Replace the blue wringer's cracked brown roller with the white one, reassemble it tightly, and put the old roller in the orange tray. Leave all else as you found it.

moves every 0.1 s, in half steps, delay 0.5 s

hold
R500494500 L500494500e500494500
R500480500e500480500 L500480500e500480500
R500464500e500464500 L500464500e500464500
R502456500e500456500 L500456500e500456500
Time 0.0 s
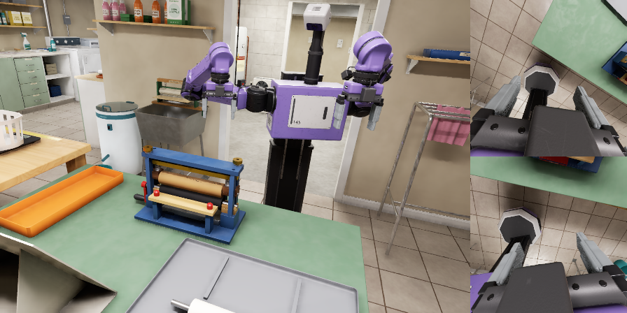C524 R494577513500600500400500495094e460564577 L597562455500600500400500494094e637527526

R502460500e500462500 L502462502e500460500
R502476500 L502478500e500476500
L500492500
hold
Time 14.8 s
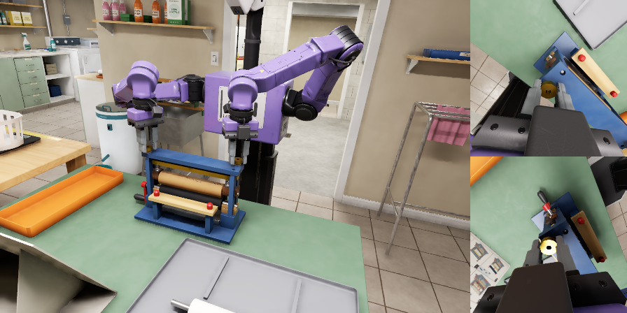C524 R442590458500600500560500580027e404564527 L513590444500600500406500466027e585506477

R498500500500626500500 L500502500500626500500
R498500500500626500500e497464510 L500500500500626500500e524550463
R500500500500626500500 L502500500500626500500
R502500500500624500500e501468508 L500500500498626500500e519548469
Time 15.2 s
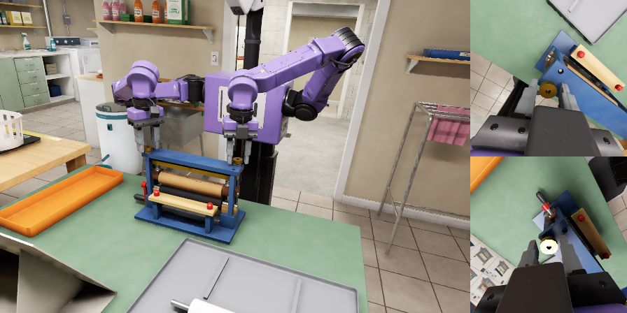C524 R442590458500600500580500560039e404562528 L513590444500600500400500496039e586507476

R500498500500624500500 L500500500498624500500
R500500502500626500500e503466509 L500500502500624500500e512546474
R500498502500626500500 L500500500500624500500
R500500500500626500500e505466509 L500502500500626500500e510546477
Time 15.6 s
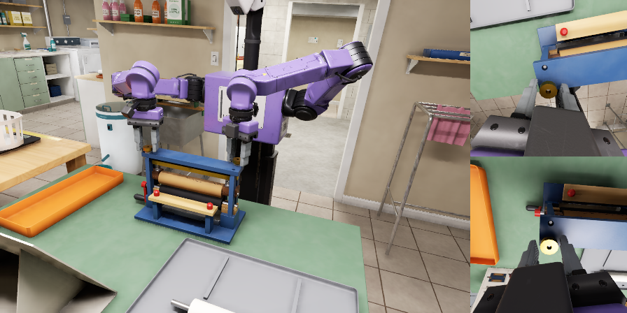C524 R442590458500600500599500483039e403554530 L513590444500600500429500570039e591516468

R500498500500624500500 L500500500500626500500
R500500500500624500500e507466507 L500500500500626500500e505544479
R500498500500626500500 L500500500500624500500
R500500500500626500500e509466505 L500502500500624500500e503544482
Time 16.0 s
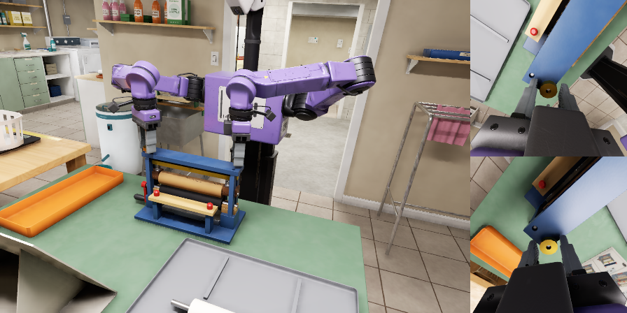C524 R442590458500600500556500417039e403548531 L513590444500600500501500600039e594524463

R500500500500626500500 L500502500500624500500
R500500500500624500500e513466506 L500500500500626500500e500544486
R500498500500624500500 L500500500500626500500
R500498502500626500500e515464506 L500500502500626500500
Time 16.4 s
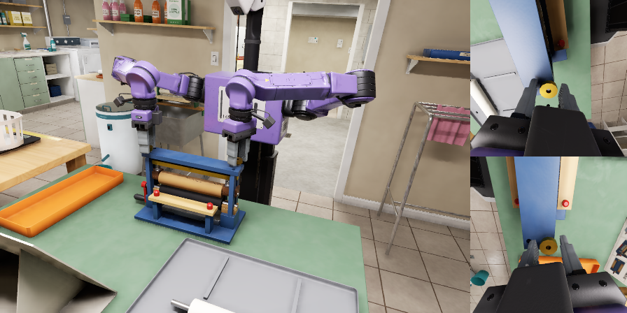C524 R442590458500600500479500402039e404541533 L513590444500600500574500568039e595532459

R500500502500626500500 L502500500500624500500
R502500502500626500500e519462505 L502500500500624500500e498544490
R500500500500624500500 L500500500500624500500
R500498500500624500500e526462504 L500500500500626502500
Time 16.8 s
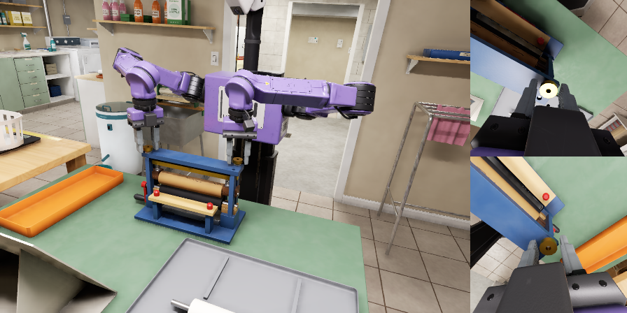C524 R442590458500600500415500448039e406534534 L513590444500600500600500494039e595540456

R500498500500626500500 L500500500500626502500
R500500500500626500500e530462505 L500500500500626500500e491546493
R500500500500610500500 L500500502500610500500
R500500500500536500500 L500502502500536500500
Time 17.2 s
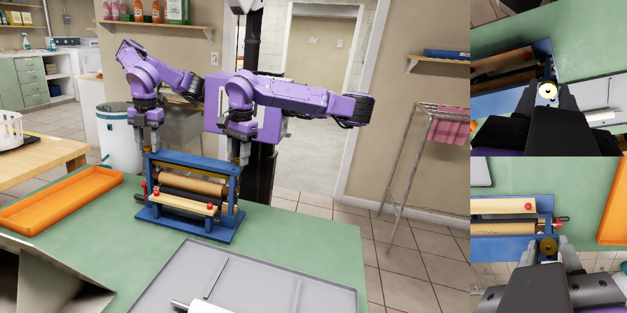C524 R442590458500600500403500526039e409527535 L513590444501600500565500424039e595547454

R500498500500450500479e484518500 L500500500500450500479
R500498500500392500500 L500500500500392500500
R498500502500376500500e464544497 L498498500500376500500e507458507
R498500500500374500500 L498498500500374500500
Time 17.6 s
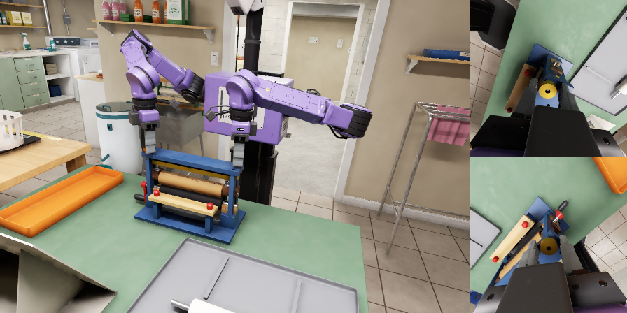C524 R442590458500600500452500588039e415519536 L513590444500600500490500401039e594555453

R498502500500374500500e472544496 L498498500500374500500e505460509
R498502498500374500500 L498498498500374500500
R498502498500374500500e479542495 L498498498500374498500e502460510
R500502498500376500500 L500498498500374500500
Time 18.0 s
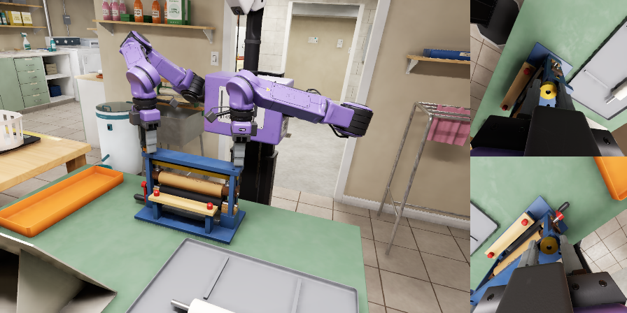C524 R442590458500600500429500570039e414520536 L513590444500600500518500402029e594555453

R500502498500376500500e483538493 L500498498500374500500
R500500500500374500500 L500498498500374500500
R500500500500374500500e485542492 L500498498500374500500e498460514
R500500500500374500500 L500498498500374500500
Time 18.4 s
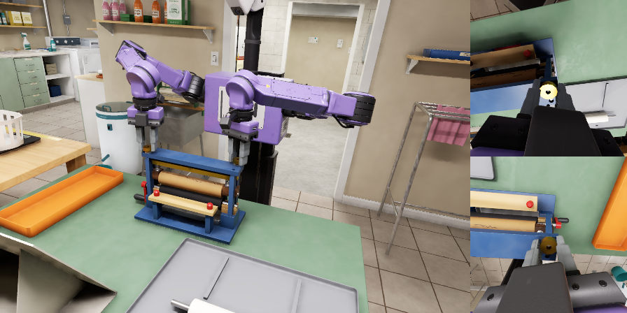C524 R442590458500600500400500496028e409528535 L513590445500600500584500445029e595547454

R500500500500374500500e489542490 L500498498500374500500e496462516
R500500500500374500500 L500498498500374500500
R500500500500376500500e493538491 L502498498500374500500e493460517
R500500500500376500500 L502498498500376500500
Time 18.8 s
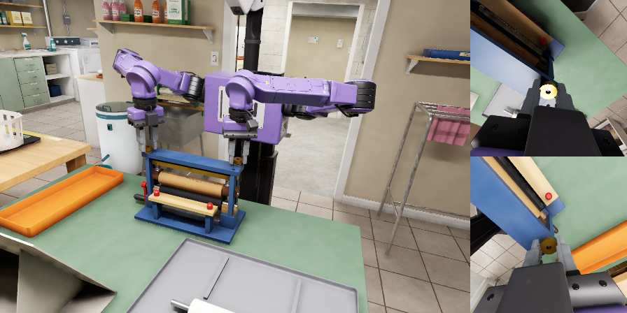C524 R442590458500600500433500425028e406535534 L513590445500600500597500523029e596539457

R500500500500374500500e496540489 L502498498500376500500
R500500500500374500500 L502498498500374498500
R500500500500374502500 L502498498500374498500e486456526
R500500500500374502500 L502498500500374498500
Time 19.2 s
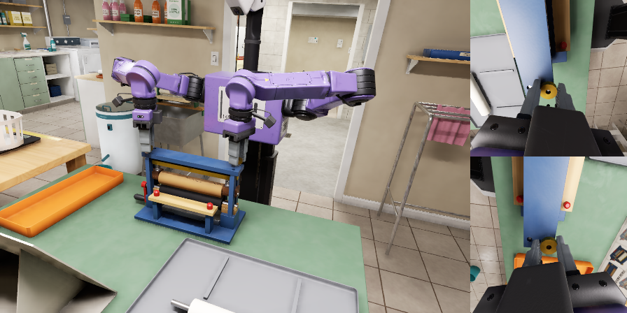C524 R442590458500600500508500400028e404542533 L512590445500600500550500586029e595531460

R500500500500374502500e502540488 L502498500500376500500e484458528
R500500500500374500500 L502498500500374500500
R500500500500376500500 L502498500500374500500e477456533
R500500500500376500500 L502498500500374500500
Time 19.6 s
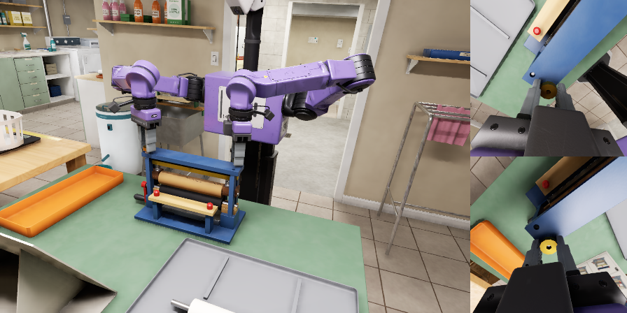C524 R442590458500600500578499437028e403549531 L512590444499600500472500596029e594523464

R500500500500374500500e506540487 L502498502500374500500
R500500500500374500500 L500498502500376500500
R500500500500382500500e510542487 L500498502500382500500e465462541
R498500500500420500500 L500498500500420500500
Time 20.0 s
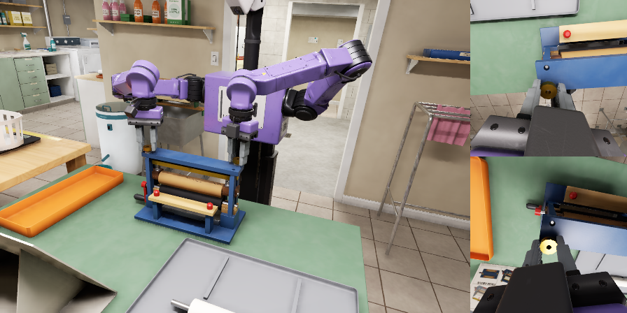C524 R442590458500600500599500513028e403556529 L513590444500600500411500546029e590515469

R498500500500462500500 L500498500500462500500
hold
hold
hold
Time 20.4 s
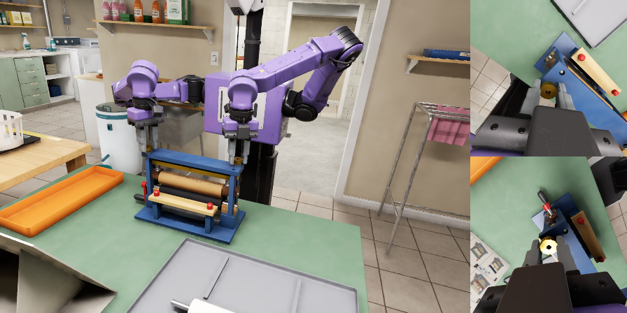C524 R442590458500600500560500580028e404563527 L513590444500600500405500468029e585507477

hold
hold
L500496500
hold
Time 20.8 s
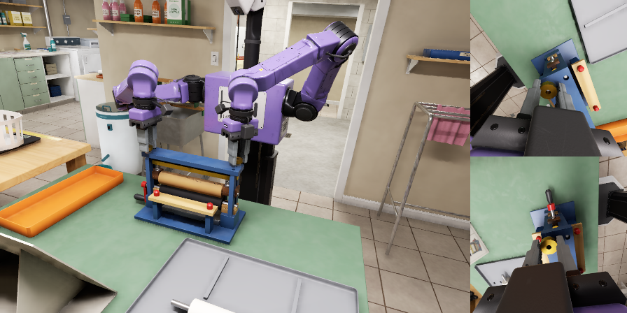C524 R442590458500600500537500593028e405566526 L513590444500600500416500445029e582504480

hold
R500500500500500500500
hold
hold
hold
R500500500500500500500
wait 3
R500500500500548500511 L498496500500544500510
R500500500500594500500 L498496502500590500500e529528468
R500500500500624500500 L500498502500620500500
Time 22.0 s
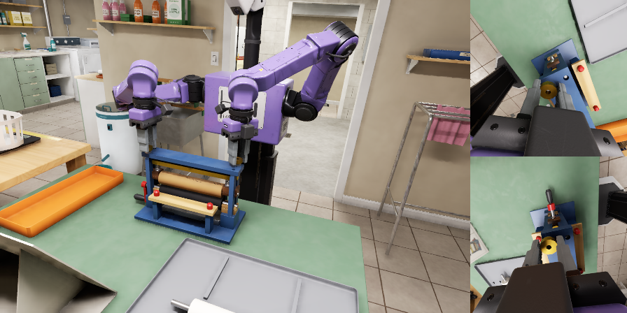C524 R442590458500600500536500593028e405566526 L513590444500600500416500445029e582504480

R500500498500626500500e492462511 L502502500500624500500e535546455
R500498500500626500500 L502502500500626500500
R500500500500626500500e497466510 L500502500500626500500e528550460
R500500500500626500500 L500500500500626500500
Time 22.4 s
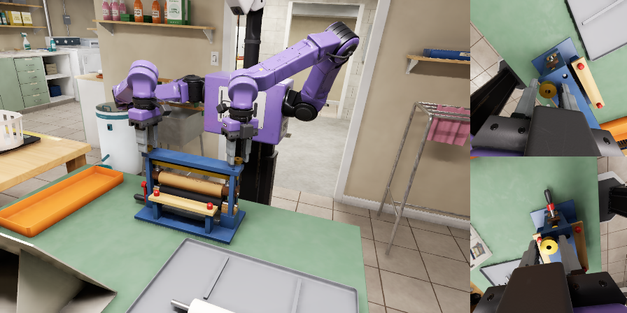C524 R442590458500600500550500587039e404566526 L513590444500600500409500458039e582504480

R500500500500624500500 L500500500500624500500e519548467
R500498500500624500500 L500500500500624500500
R500498502500624500500e500466510 L500500500500624500500e515546470
R500498502500626500500 L500500500500626500500
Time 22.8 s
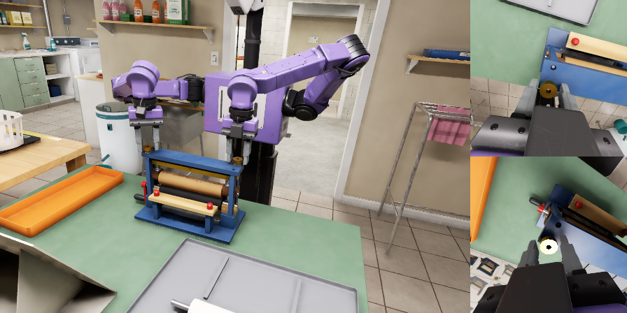C524 R442590458500600500597500523039e403558528 L513590444500600500407500537039e589512472

R500500500500626500500e503468507 L500500500500626500500e510546475
R500500500500626500500 L500500502500626500500
R500500500500624500500e507466507 L500500500498624500500e507546479
R500498500500624500500 L500500500498624500500
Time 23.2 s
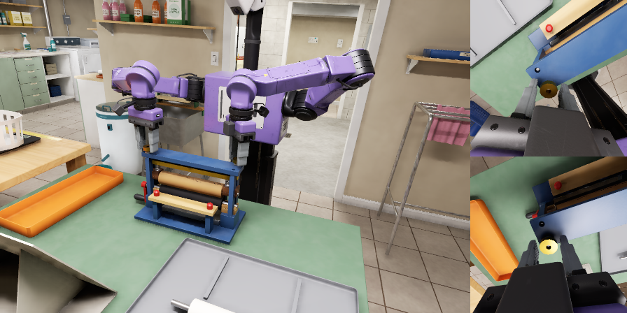C524 R442590458500600500584500446039e403551530 L513590444499600500462500592039e593520466

R500498500500626500500e509466505 L500500500500624500500
R500498500500626500500 L500500500500626500500
R500500500500626500500 L500500500500626500500e502544484
R500500500500624500500 L500500502500626500500
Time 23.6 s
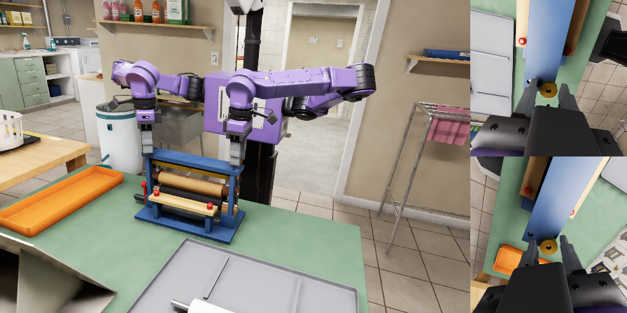C524 R442590458500600500519500402039e403544532 L513590444500600501541500591039e595529461

R502500502500624500500e515464506 L500500502500624500500
R500498502500626500500 L500500500500624500500
R500500502500626500500e517464505 L502502500500624500500e498544488
R500498500500626500500 L500500500500626500500
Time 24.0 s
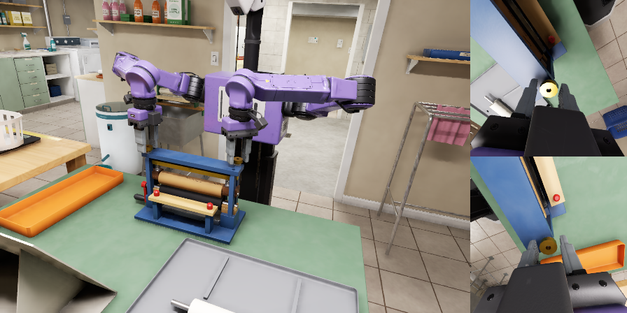C524 R442590458500600500442500419039e405537533 L513589444500600500594500534039e595536458

R500500500500624500500e522464503 L500500500500626500500e496546489
R500498500500624500500 L500500500500626500500
R500500500500626500500e526464504 L500502500500624500500
R500498500500626500500 L500500500500624500500e489548492
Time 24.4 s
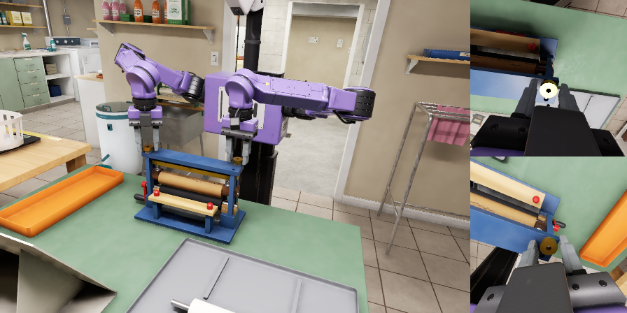C524 R442590458500600500401500486039e408530535 L513589444500600500589500455039e595544455

R500500500500610500500 L500500500500610500500
R500500500500534500500 L500500500500536500500
R500500500500450500479e486518500 L500500502500452500479
R500498502500394500500 L500500502500392500500
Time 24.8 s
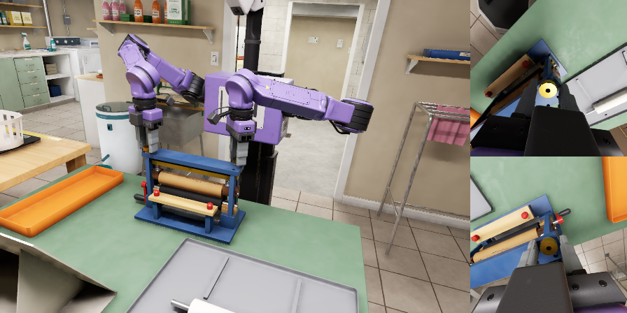C524 R442590458500600500421500561039e412523535 L513590444500600500529500404039e594552453

R498500502500376500500e466544497 L500500502500376500500
R500500500500372500500 L500500500500374500500
R500500500500374498500e470544495 L500500500500374500500e507460509
R500500500500374498500 L500500498500374500500
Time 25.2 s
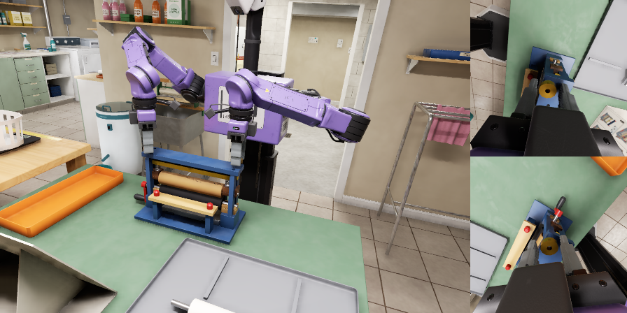C524 R442590458500600500459500591039e417517536 L513590444500600500481500402039e593558452

R500500500500374500500e477544494 L500498498500374500500
R500500500500374500500 L500498498500374500500
R500500500500374500500e481542493 L500498498500374500500e500462512
R500498500500374500500 L500498498500374500500
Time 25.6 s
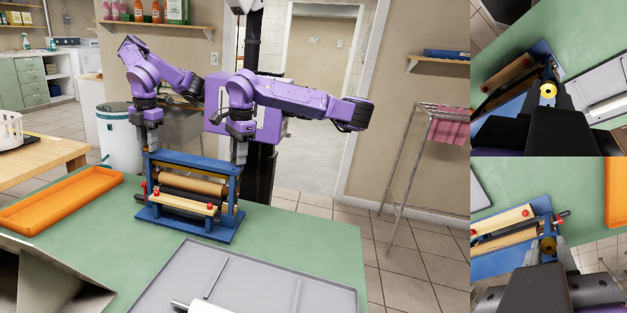C524 R442590458499600500407499536029e412524535 L513590444500600500555500417029e595550454

R500498500500376500500e485542492 L500498498500374500500
R500498500502376500500 L500498498500374500500e498462514
R500498500502374500500 L500498498500374500500
R498498500500374500500 L500498498500374500500
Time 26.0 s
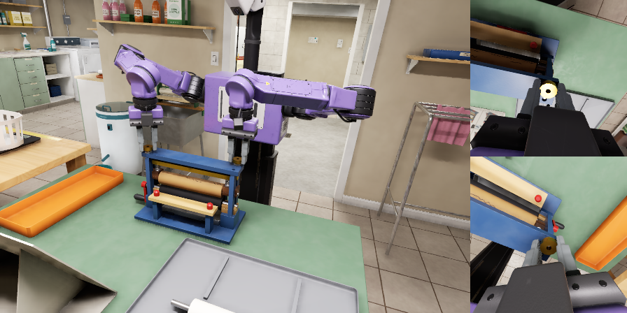C524 R442590458500600500410500457029e407531534 L513590445500600500599500483029e596543456

R498498500500374500500e493534493 L500498498500374500500e493456519
R498498500500376500500 L500498498500374498500
R500498500502376500500e496538489 L500498498500376498500e491458521
R500498498500374500500 L500498498500376498500
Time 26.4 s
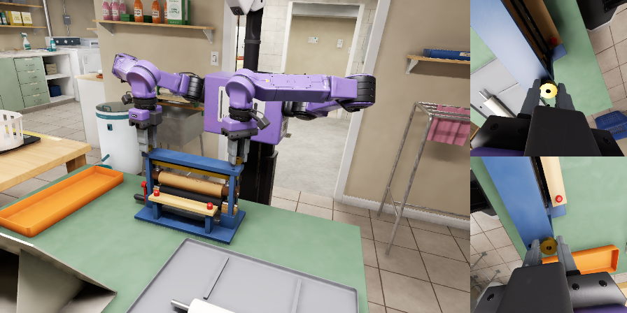C524 R442590458500600500468500405029e405539533 L513590445500600500580500560029e596535458

R500498498500374500500 L502498500500374498500e488456526
R500498498500374500500 L500498500500374500500
R500498498500374500500e502538490 L500498500500374500500e483456530
R500498498500374502500 L500498500500376500500
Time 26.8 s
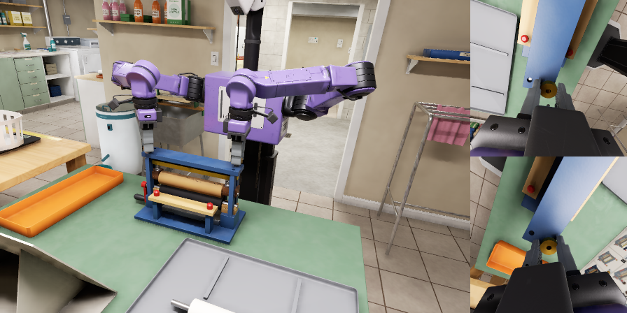C524 R442590458500600500546500411029e403545532 L513590444499600500512500599029e595528462

R500498498500374500500e504542488 L500498500500376500500e476456535
R500498498500376500500 L500498500500374500500
R500498498500374500500 L500498500500374500500e470456540
R500498498498374500500 L500498500500374500500
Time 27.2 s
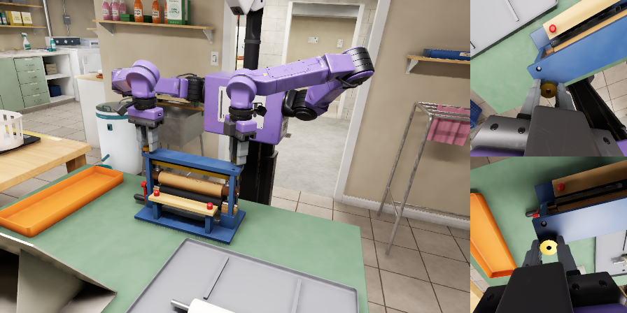C524 R442590458500600500596500472029e403552530 L513589444500600500437500577029e592519466

R500498498498382500500e510540487 L500498500500382500500e465462541
R500498498498420500500 L500498500500420500500
R500498498500462500500 L500498500500462500500
hold
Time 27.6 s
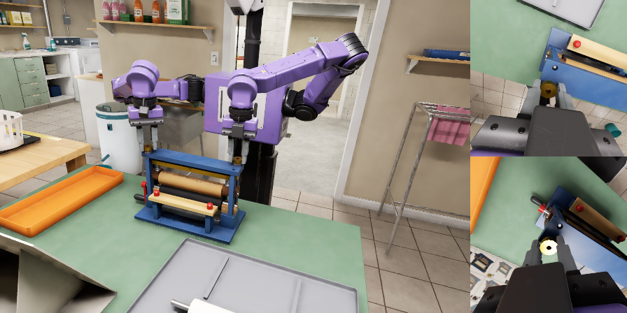C524 R442590458500600501586500550029e403559528 L513589444500600500400500508029e588511473

hold
hold
R500500500500500500500
hold
